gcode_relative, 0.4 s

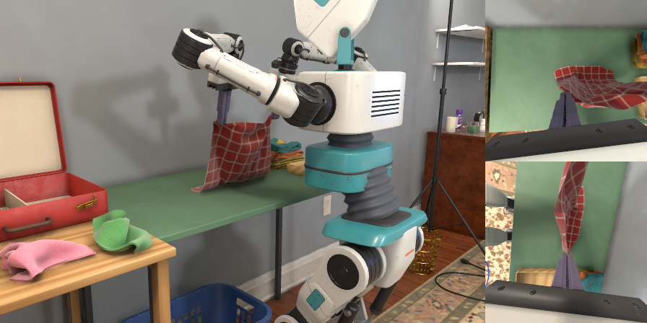R 431 -109 263, 26 5 -96, 96 -4 26, 2. L 443 159 263, 25 -7 -96, 6 -99 9, 2. Base. Camera -621 1139 421, 69 -70 -20, -71 -70 0

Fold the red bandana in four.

T1 G91 G1 X22.0 Y-4.0 Z19.8 A-0.1 B-1.6 C0.0 S0.0
T2 G91 G1 X22.0 Y-1.3 Z19.7 A-3.9 B-0.5 C12.4 S0.0
